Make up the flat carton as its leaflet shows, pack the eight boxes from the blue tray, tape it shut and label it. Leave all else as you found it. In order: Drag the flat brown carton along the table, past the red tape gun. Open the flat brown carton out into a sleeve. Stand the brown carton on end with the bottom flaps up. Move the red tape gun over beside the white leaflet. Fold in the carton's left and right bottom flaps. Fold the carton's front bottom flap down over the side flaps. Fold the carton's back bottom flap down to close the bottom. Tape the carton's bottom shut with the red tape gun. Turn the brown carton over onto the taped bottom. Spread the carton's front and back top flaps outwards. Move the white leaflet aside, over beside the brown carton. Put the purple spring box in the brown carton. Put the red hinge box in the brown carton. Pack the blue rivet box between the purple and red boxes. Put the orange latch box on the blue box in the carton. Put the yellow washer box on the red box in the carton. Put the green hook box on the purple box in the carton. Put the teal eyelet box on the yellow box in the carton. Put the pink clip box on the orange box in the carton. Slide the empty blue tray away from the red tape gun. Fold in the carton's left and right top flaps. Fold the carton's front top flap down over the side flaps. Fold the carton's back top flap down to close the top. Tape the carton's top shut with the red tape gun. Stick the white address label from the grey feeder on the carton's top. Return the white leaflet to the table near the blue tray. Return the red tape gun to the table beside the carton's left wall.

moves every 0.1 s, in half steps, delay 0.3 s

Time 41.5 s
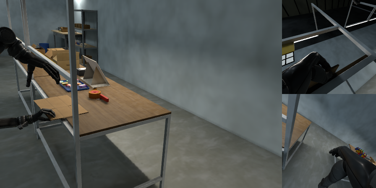C519 R398568482508600503594491532096t515488623i521606624m504606625r487607622l472604602e345566412 L354672611595530504470595500003t513461624i516443625m503442624r487443621l473445609e238668571

B517455501
B514463500
B510472500
B507482500
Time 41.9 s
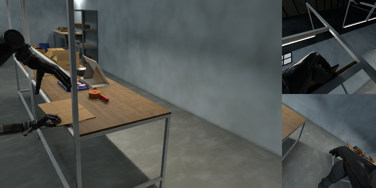C519 R415568461508600504594491533096t515488623i521606624m504606625r487607622l472604602e362566392 L371672590595530504470595500003t513461624i516443625m503442624r487443621l473445609e255668551

B503492500
hold
hold
hold
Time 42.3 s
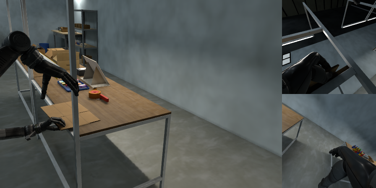C519 R424568451508600504594491533096t515488623i521606624m504606625r487607622l472604602e371566382 L380672580595530504470595500003t513461624i516443625m503442624r487443621l473445609e264668540

hold
hold
hold
hold
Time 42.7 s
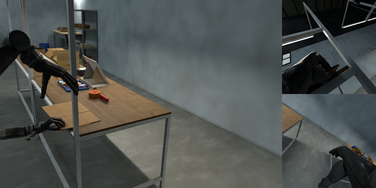C519 R423568452509600503594491533096t515488623i521606624m504606625r487607622l472604602e371566381 L380672580595530504470596500003t513461624i516443625m503442624r487443621l473445609e264668540

hold
L503500502500506500500
L505500504500512500500
L508500503500518500500
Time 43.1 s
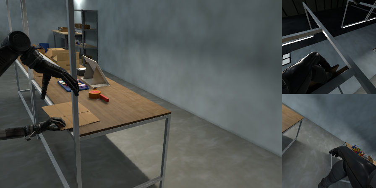C519 R424568451508600504594491533096t515488623i521606624m504606625r487607622l472604602e371566381 L380672580595530504470595500003t513461624i516443625m503442624r487443621l473445609e264668540

L508500503499524502500
L509500502499528502500
L510500503499530502500
L512500501499530502500
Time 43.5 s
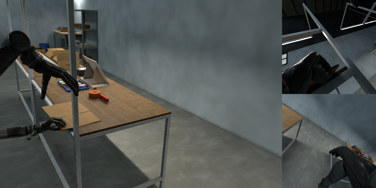C519 R424568451508600504594491533096t515488623i521606624m504606625r487607622l472604602e371566381 L381672580596529498471596503003t513461624i516443625m503442624r487443621l473445609e264669545

L512500501499530502500
L510500500499526502500
L507500500499522502500e514494548
L506500502499514502500
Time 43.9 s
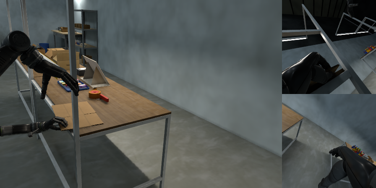C519 R424568451508600503594491533096t515488623i521606624m504606625r487607622l472604602e371566381 L383672579593530479472596508003t514461624i516443625m503442624r487443621l473445609e267669557

L503500502499510502500
hold
hold
hold
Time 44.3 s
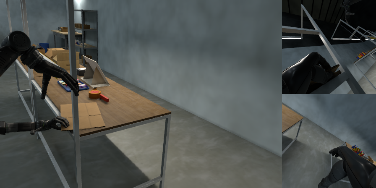C519 R424568451508600503594491533096t515488623i521606624m504606625r487607622l472604602e371566381 L384672579589530466473596512003t514461624i516443625m503442624r487443621l473445609e270668566

hold
hold
L500500500t505471485m501505498
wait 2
Lt502484494i503512496m500503499r500501500
Lt500500501i500501500m499500500r500501500
Lt500501500i499499500m500499500r500499500l500499500
Lt500501499i498498499m500498500r500498500l500498500
L500500500t500501499i499498499m500497500r500497500l500497500
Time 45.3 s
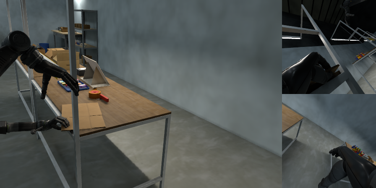C519 R424568451508600503594491533096t515488623i521606624m504606625r487607622l472604602e371566381 L384672578588530464473596512004t513461624i517443625m503442624r487443621l473445609e271668567

Lt500502499i500497500m500497500r500497500l500496500
Lt501510500i500491501m500491501r500491500l500492500
Lt501515501i502486501m501486501r501487500l499486501
Lt501518501i503482501m501483501r501483500l498480501
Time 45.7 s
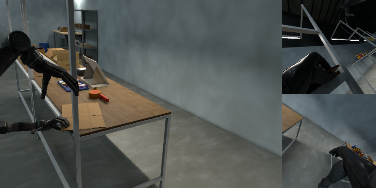C519 R424568451508600503594491533096t515488623i521606624m504606625r487607622l472604602e371566381 L384672578588530464473595512009t513464624i516441624m502440624r487441621l473443609e271668567

Lt501518500i504481500m501482500r501487501l499482501
Lt501518500i503481500m501482500r500485501l500483500
Lt501519500i502482500m501482500r500482500l501485497
Lt500517500i501487500m500484500r500482499l501487496
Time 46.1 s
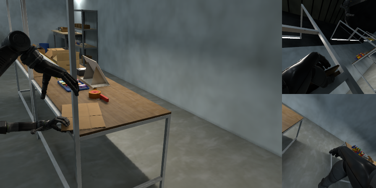C519 R424568451508600503594491533096t515488623i521606624m504606625r487607622l472604602e371566381 L384672578588530464473595512036t514478624i517427625m503426625r487428622l472428610e270668567

Li501492500m500491500r500487499l501491496
Lm500497500
Li500499500l499494498
hold
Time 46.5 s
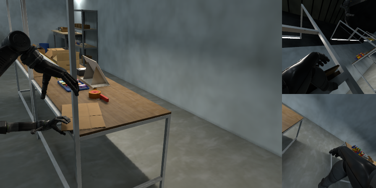C519 R424568451508600503594491533096t515488623i521606624m504606625r487607622l472604602e371566381 L384672578588530464473595512082t515501625i520404626m504404625r487407622l473409608e270668567

hold
L485498504503500500500
L460498510509502502500
L438498517513502502500
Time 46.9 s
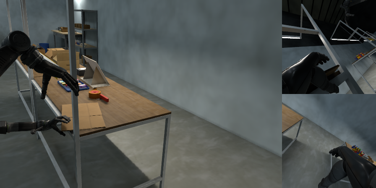C519 R424568451508600503594491533096t515488623i521606624m504606625r487607622l472604602e371566381 L384672578588530464473595512090t515506624i521401626m504401625r487400622l473401605e270668567

L429496519515502503500e435478517
L437496521521502505500
L459496525528504509500
L481494526534506508500
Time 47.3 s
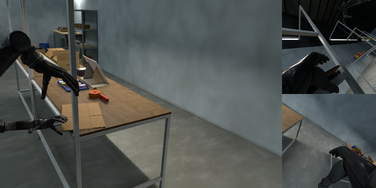C519 R424568451508600503594491533096t515488623i521606624m504606625r487607622l472604602e371566381 L377672580588533465472594517090t515506624i521401626m504401625r487400622l472400605e265666568

L491494526536508509500
L492494524537506510500
L492496524537506510500
L492494524537506510500e485466551
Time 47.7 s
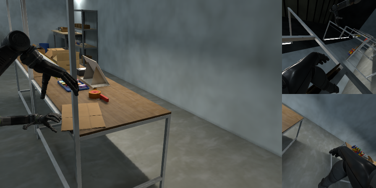C519 R423568451508600503594491533096t515488623i521606624m504606625r487607622l472604602e371566381 L368672585585543470468588535090t515506624i521401626m504401625r487400622l472400605e256661574

L494494525537506510500e485464551
L494494525537506510500e486464547
L492496524537506510500e489464542
L492494524537506510500e488462541
